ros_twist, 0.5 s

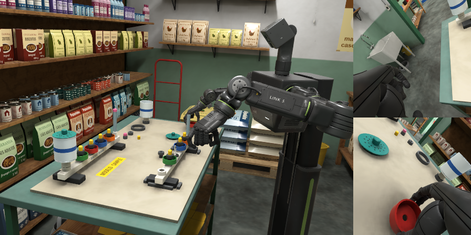R 288 -520 48, 0 0 -100, 98 -18 0, 52, tips 13 8 105, 20 73 105, 6 73 105, -8 33 52, -17 33 47. L 532 405 265, 0 0 -100, -98 -20 1, 28, tips 13 -11 90, 13 -67 92, 5 -37 62, -9 -34 55, -18 -33 50. Base. Camera 814 1207 598, -23 -93 -28, -97 23 5

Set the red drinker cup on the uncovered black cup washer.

right_twist: {linear: {x: 0.093, y: 0.095, z: 0.162}, angular: {x: 0.00, y: 0.00, z: 0.00}}
right_gripper: {position: 0.038}
right_thumb: {thumb_x: 0.000, thumb_y: 0.000, thumb_z: 0.000}
right_index: {index_x: 0.000, index_y: 0.000, index_z: 0.000}
right_middle: {middle_x: 0.000, middle_y: 0.000, middle_z: 0.000}
right_ring: {ring_x: 0.000, ring_y: 0.000, ring_z: -0.005}
right_little: {little_x: 0.000, little_y: 0.002, little_z: -0.007}
left_twist: {linear: {x: 0.000, y: 0.000, z: 0.000}, angular: {x: 0.00, y: 0.00, z: 0.00}}
left_gripper: {position: 0.029}
left_thumb: {thumb_x: 0.000, thumb_y: 0.000, thumb_z: 0.000}
left_index: {index_x: 0.000, index_y: 0.000, index_z: 0.000}
left_middle: {middle_x: 0.000, middle_y: 0.000, middle_z: 0.000}
left_ring: {ring_x: 0.000, ring_y: 0.000, ring_z: 0.000}
left_little: {little_x: 0.000, little_y: 0.000, little_z: 0.000}
cmd_vel: {linear: {x: 0.000, y: 0.000}, angular: {z: 0.000}}
